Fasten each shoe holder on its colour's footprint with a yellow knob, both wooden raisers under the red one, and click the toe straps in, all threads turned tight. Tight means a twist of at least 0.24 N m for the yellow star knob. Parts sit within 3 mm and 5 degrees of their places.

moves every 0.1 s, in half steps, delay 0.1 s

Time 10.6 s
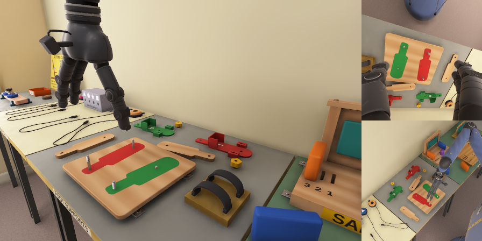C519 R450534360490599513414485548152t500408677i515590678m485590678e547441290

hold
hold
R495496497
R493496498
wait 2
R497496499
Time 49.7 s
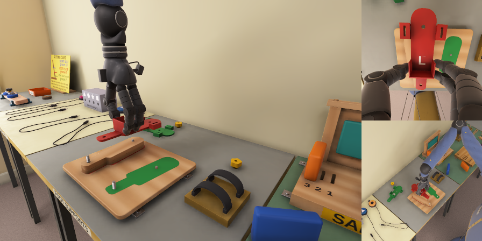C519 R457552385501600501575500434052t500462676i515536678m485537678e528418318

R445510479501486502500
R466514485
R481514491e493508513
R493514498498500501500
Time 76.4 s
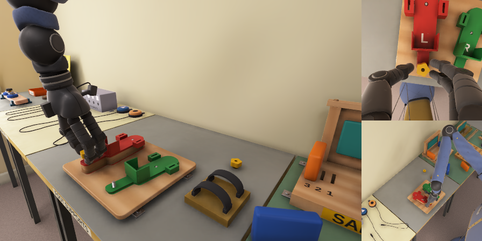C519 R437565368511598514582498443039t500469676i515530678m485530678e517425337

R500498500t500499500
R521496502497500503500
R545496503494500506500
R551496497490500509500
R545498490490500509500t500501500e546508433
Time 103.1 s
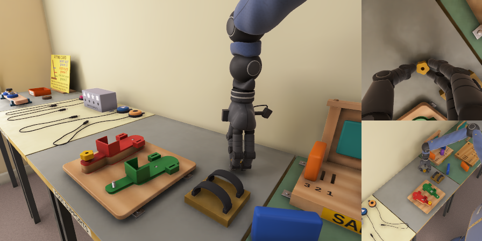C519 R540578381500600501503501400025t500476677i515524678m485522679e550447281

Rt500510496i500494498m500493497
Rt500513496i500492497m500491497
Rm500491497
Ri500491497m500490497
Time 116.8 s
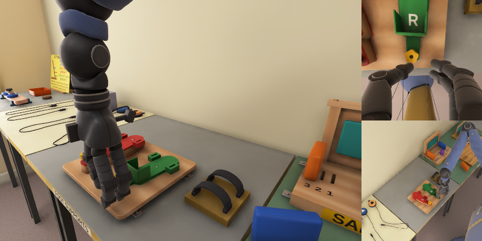C519 R459571341500600500568500427040t500469677i515531678m485531678e545441295

R513496542
hold
hold
R497498499
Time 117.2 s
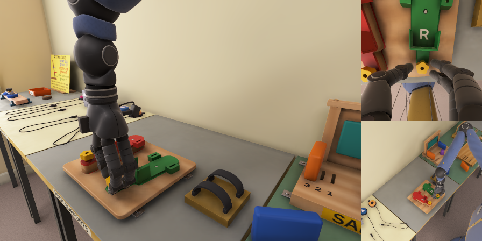C519 R460571349499600500568500427040t500468676i515531678m485531678e544440298

hold
R498498501500488500500t500505500i500494500m500495500
R497498505500470500500
R497498505500462500500t500505500i500494500m500495500
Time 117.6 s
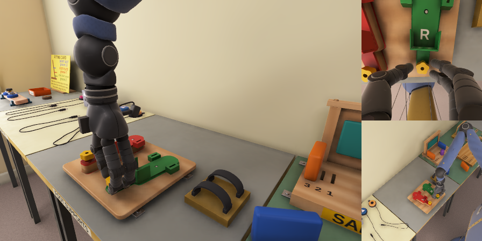C519 R460571349499600500571500429038t500469676i515529678m485530678e544440298

R496496501500464500500t500505500i500494500m500495500
R497496499502474499500t500505500i500494500m500499500e499496496
Rt500505500i500494500m500501500
Rt500500501i500498499m500499499
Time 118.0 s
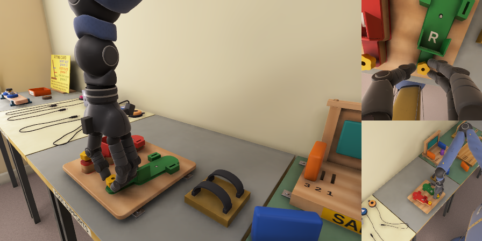C519 R460571350499600500586500448026t500476676i515523679m485525678e544440299

R497498499500506500500t500510496i500490496m500489497
R497498499500520500500t500520491i500483493m500481494
R498498501500538500500t500523489i500481492m500480493
R498496501500554500500t500520492i500483494m500482494
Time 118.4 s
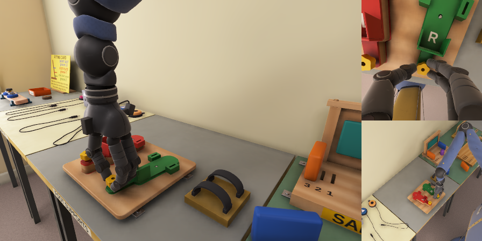C519 R460571350500600500583501444021t500478676i515520678m485524678e543439299

R500496500500568500500t500521490i500483493m500481493e503506491
R500496500500574500500t500524489i500480492m500478492
R500496500500576500500t500527487i500478491m500476491
R499496498500576500500m500475490e505506488
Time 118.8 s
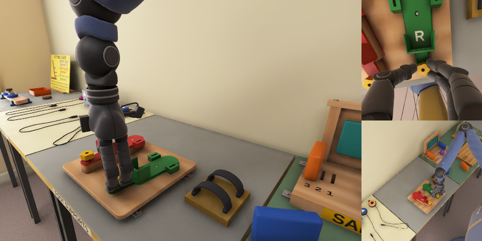C519 R461571350499600500550500413020t500479676i515520678m485524678e544440298

R499496498500576500500t500527486
R499494498500576500500i500478491
R499494498500576500500e503506489
R499496498499560498500
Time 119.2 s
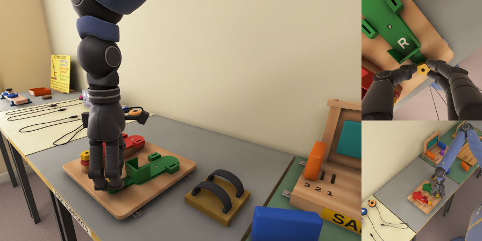C519 R461571350499600500497500400020t500479675i515519677m485523678e545442297

R497494499501530497500
R498494501502508499500
hold
R498494501500500500500
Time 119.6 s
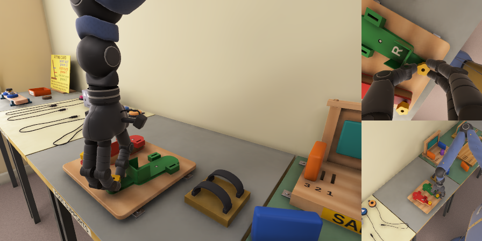C519 R462571349500600500470500405020t500479675i515519677m485524678e545442297

hold
R497494499500520500500
R497494499502558499500e505504488
R499494496501586497500
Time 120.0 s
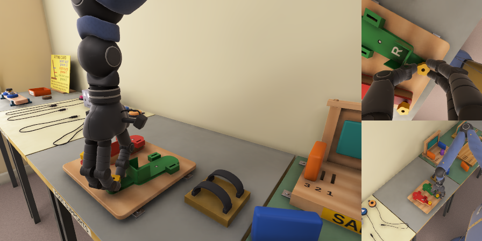C519 R462571349499600500460499408019t500479675i515519678m485523678e545442297

R499496498500598500500e503506491
R499496498497600503500
R499496498497600505500
R499496498499580503500e506506486
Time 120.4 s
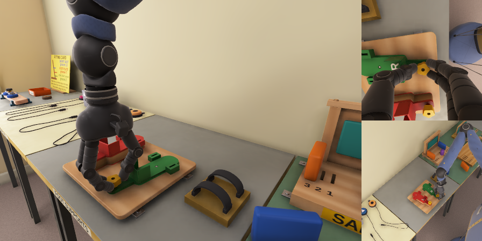C519 R462571349501600501416501446019t500479675i515519678m485523678e545443297

R499494498499542503500
R498494501
R498494501500502500500
hold
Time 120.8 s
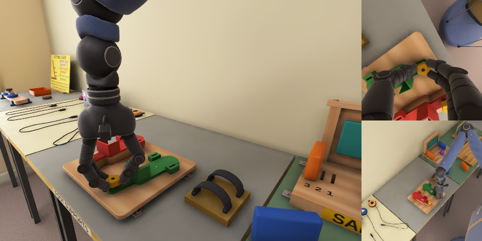C519 R462571348499600500402499478019t500479675i515519678m485523678e545443295

hold
R497494499500540500500
R497494499500578500500e505506488
R497494497499596498500
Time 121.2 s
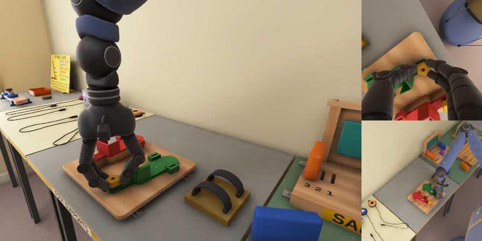C519 R462571348499600500401499488019t500479675i515519678m485523678e546444295

R497494497499598498500e504504492
R496494499500600500500
R496494499500594500500e502502493
R498494501500560500500
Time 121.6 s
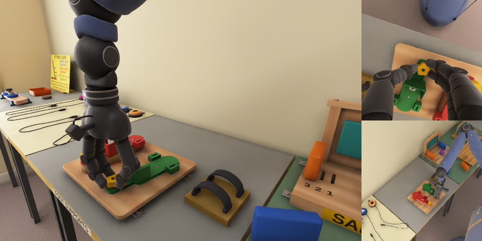C519 R461571348499600500420499560019t500479675i515518677m485524678e546445295

R499494503499526498500
hold
hold
Rt500521491i500485494m500480493
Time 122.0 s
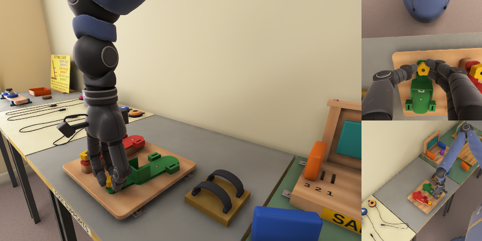C519 R461571347499600500432500573019t500479675i515518677m485524678e545444296

R500492500t500507497i500495498m500493498
Rt500499500i500501500m500501500
R501490502t500498500i500502500m500502500
R501484502t500497500i500503500m500502500
R501476502t500497500i500504500m500503500
R504458499t500487501i500516500m500511500
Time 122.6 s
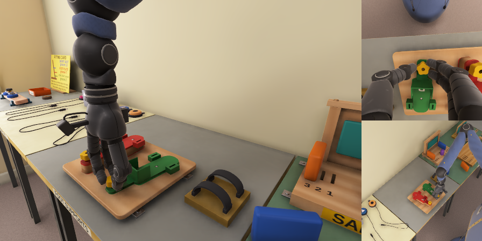C519 R461570348500600500433500574026t500476676i515521678m485527678e545444296

R511440496500498500500t500479501i500524499m500518500
R539436490500496500500t500474501i500527500m500524500
R571442486500494500500t500479500i500521500m500520500e523480397
R595462483500494500500m500511500e523496384
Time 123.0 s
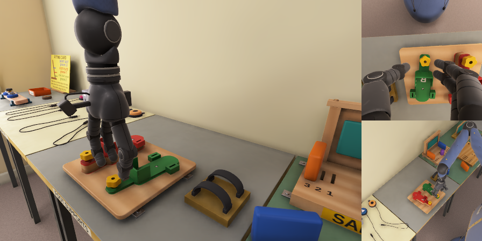C519 R465559347500600500432500573066t500456677i515544678m485544679e547439288

R605480482499492498500e525516384
R610494483499492498500e519526392
R608498483499492498500e513524400
R607500482499494498500e508524405
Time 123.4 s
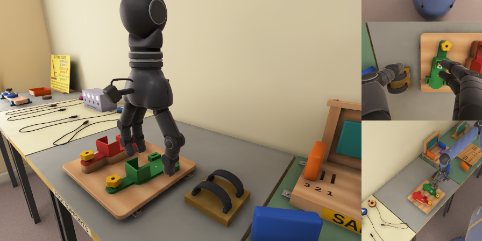C519 R487554344499600500428499570089t500444677i515555678m485555679e552440264

R605502482501494496500e506526417
R593514484501494496500e503530436
R576524487e502524453
R546532492499498498500
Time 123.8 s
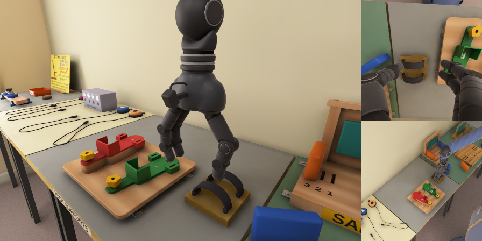C519 R509556341499600501425499566089t500443677i515555678m485555679e554445247

R518534499
R502528499
R497516499
R497506499
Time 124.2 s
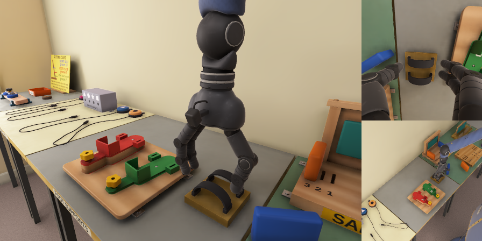C519 R516563340500600500424500565089t500443677i515555678m485555679e554448245

hold
hold
R497496499
R497498499
R497502499
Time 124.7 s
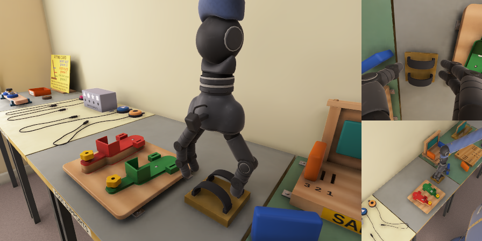C519 R516564340500600500424500565089t500443677i515555678m485555679e554448245

R497510499
R497522499
R497532499
R497532499
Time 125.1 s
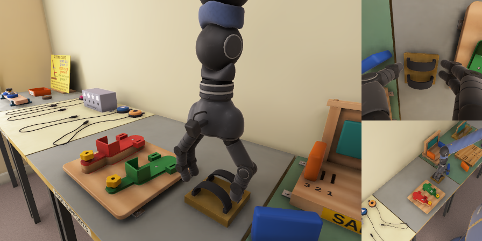C519 R516568340500600500424500565089t500443677i515555678m485555679e554449245

R497526499
R497518499
R497510499
R498502501
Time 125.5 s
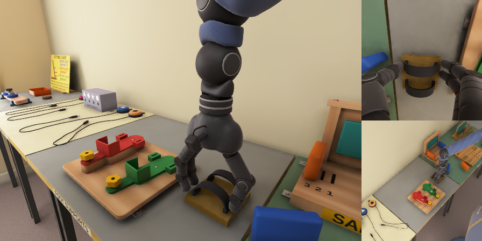C519 R516574340500600500424500565089t500443677i515555678m485555679e555451247

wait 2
R497496499
Rt500504500i500496500m500496500
Rt500505500i500495500
Rt500505500i500495500m500496500
Rt500505500i500495500m500495500
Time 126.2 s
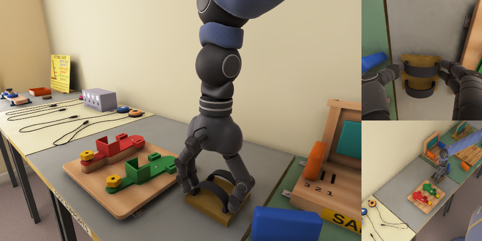C519 R516574340500600500424500565084t500446677i515553678m485553679e555452247

Rt500502500i500499500m500499500
Rt500505500i500496500m500497500
hold
Rt500506500m500496500
Rm500496499
hold
Ri500495499
hold
R497492499
R497484499
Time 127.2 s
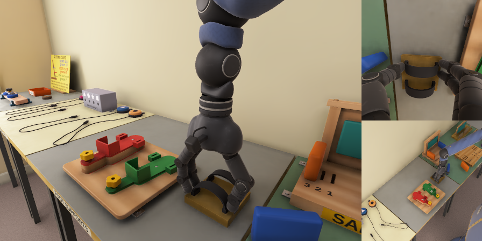C519 R516574340500600500424500565081t500448677i515551678m485551678e555452247

R497474499e500490487
R496464501
R494446502
R490428507500498500500
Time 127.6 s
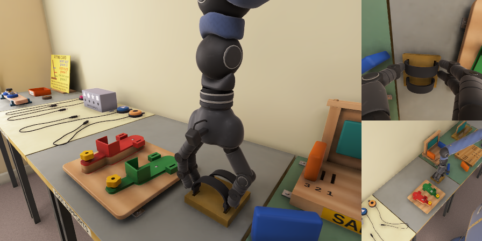C519 R516570340500600501424500565081t500448677i515551678m485551678e554450246

R476418524
R457420543500496500500e496458547
R437440561e492454584
R427462575497496499500e491458605
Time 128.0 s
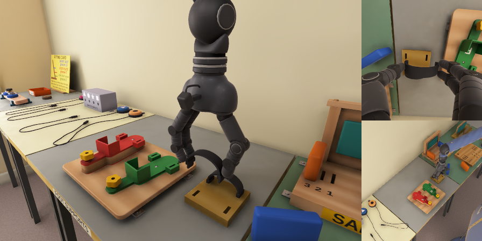C519 R511554345500600501423499564081t500448677i515551678m485551678e554444249

R422484580498496501500e485468615
R422494580500496500500e482472610
R421498577502496499500
R419496577502494499500
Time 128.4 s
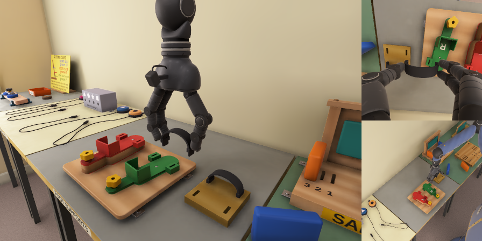C519 R496550361501600500422500562081t500448677i515551678m485551678e550435273

R420496581
R418496582501496502500e458470609
R420498579501496502500e448454608
R424496578502496499500e449466599
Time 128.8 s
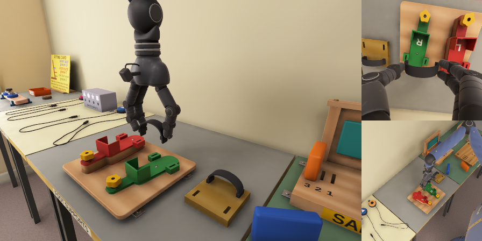C519 R477550380501600500419501559081t500448677i515551678m485551678e539427304

R430502572502496499500e456490587
R437504561503496501500e462504573
R451508546e471508555
R464512534
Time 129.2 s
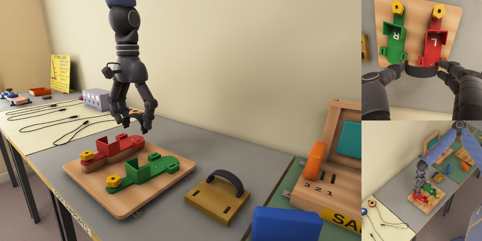C519 R464551393501600500418501557081t500448677i515551678m485551678e531425318

R479514521
R488516508
R494514502
R497514499
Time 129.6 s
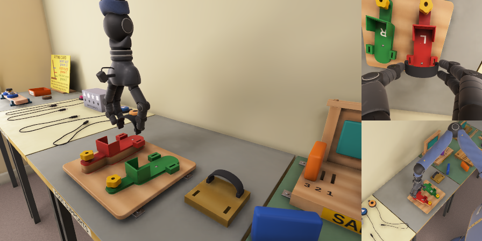C519 R459554398500600501418500557081t500448677i515551678m485551678e527427325

R497512499
R497510499
R497506499
hold
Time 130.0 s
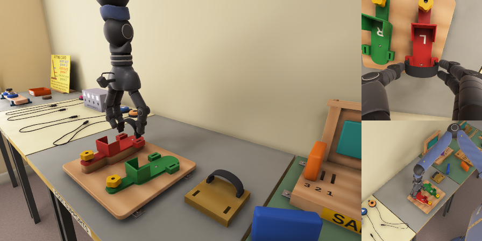C519 R459557398500600501418500557081t500448677i515551678m485551678e527430325

hold
hold
R497500499
R497506499497500499500
R497508499
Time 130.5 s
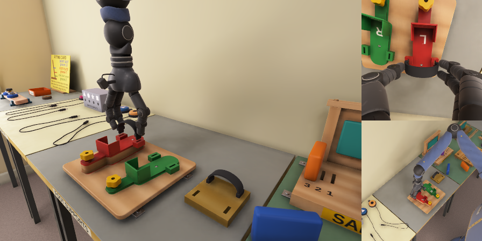C519 R459558398500600501418500557081t500448677i515551678m485551678e527430325

R496506501
R496506499
R497510499
R497510499
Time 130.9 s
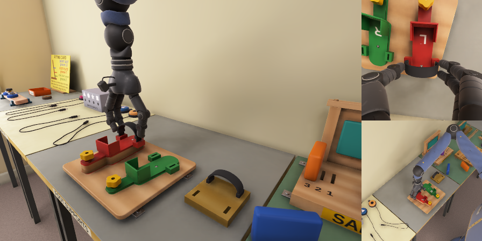C519 R459560398501600500418501557081t500448677i515551678m485551678e527431327

R497506499
hold
hold
hold
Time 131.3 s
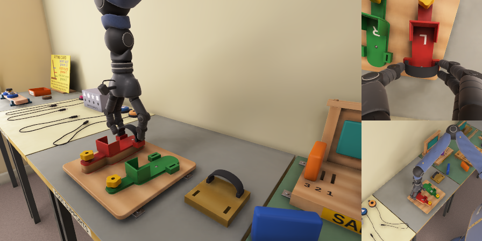C519 R459562398501600500418501557081t500448677i515551678m485551678e527433327

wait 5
R497502499t500506499i500496500
R497508499
R497512499
R497518499e499510504
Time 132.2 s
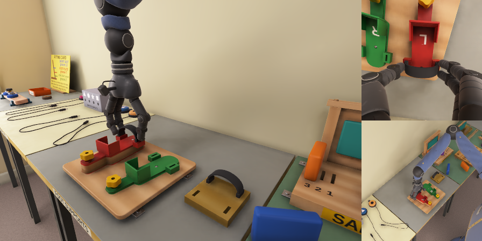C519 R459563398501600500418501557081t500448676i515551678m485551678e527433327

R497524499m500497501
R499528498
R499528498
R499520498m500495500
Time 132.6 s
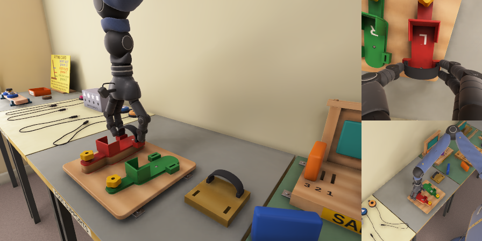C519 R459564398501600500418501557083t500446675i515551677m485552678e526433328

R499512498t500509501i500494501m500494500
R499506498
R499504496t500510500i500493500m500493500
hold
Rt500511500i500491500m500492500
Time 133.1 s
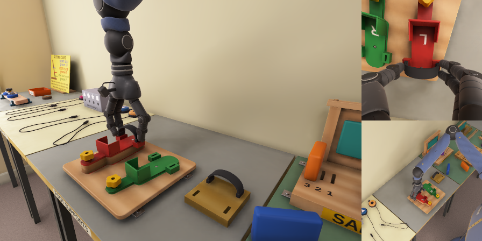C519 R459564398501600499418501557082t500447676i515552678m485552678e526433328

hold
Rt500513500i500490500m500490500
R497500499
R497496499t500514499i500489499m500489499
R497494499
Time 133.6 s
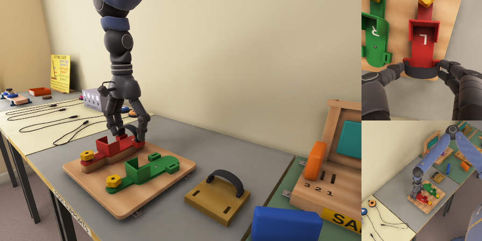C519 R459563398502600500418502557081t500448676i515551678m485551678e526433328

R499494498t500516499i500488499m500488499
hold
Rt500517498i500487499m500487499
hold
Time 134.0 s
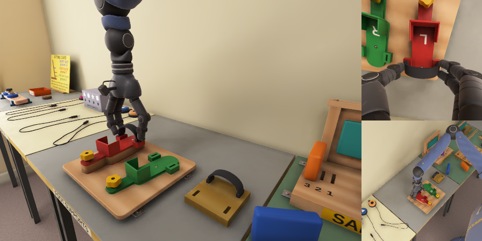C519 R459563398501600500418501557080t500448677i515551678m485551678e527433327

R496496499t500519498i500485499m500486499
hold
Rt500521497i500484498m500485498
hold
Rt500522497i500483498m500483498
Rt500523496
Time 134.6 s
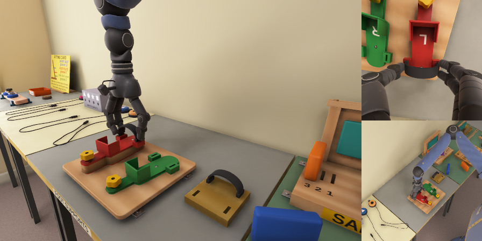C519 R459562398501600500418501557083t500446677i515552678m485552678e527433327

hold
Rt500525496i500481498m500482498
Rt500522497i500484498m500484498
Rt500509500i500493500m500493500
Rt500499500i500501500m500501500
Rt500498500i500502500m500502500
Rt500498500i500503500m500503500
Rt500498500i500503500m500503500
hold
Rm500501500
hold
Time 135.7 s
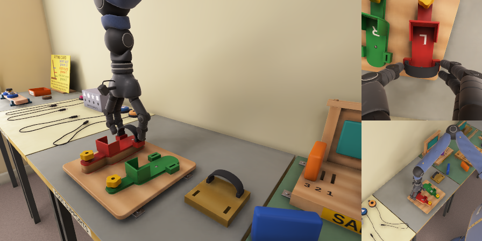C519 R459562398501600500418501557087t500444677i515554678m485554678e527433327

R497494499
R498488501501500502500
R498480501
R497474499
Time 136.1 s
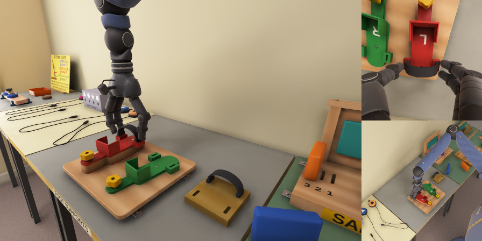C519 R459562398500600500418500557088t500444677i515555678m485555678e527432327

R497478499
hold
hold
hold
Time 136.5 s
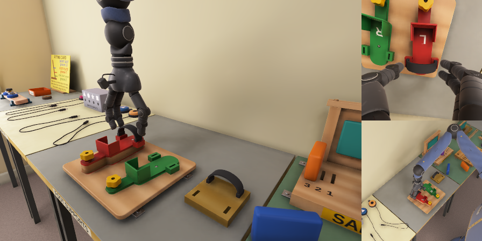C519 R459558398500600500418500557088t500444677i515555678m485555678e527431326

hold
hold
hold
R496496499t500502500i500498500m500498500
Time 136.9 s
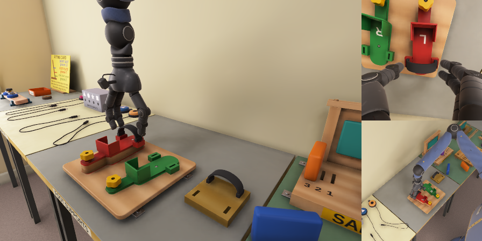C519 R459558398500600500418500557088t500444677i515555678m485555678e527431326

R496494499t500510500i500490500m500490500
R497492499t500512500i500488500m500488500
Rt500512500i500488500m500488500
R497494499t500504500i500497500m500497500
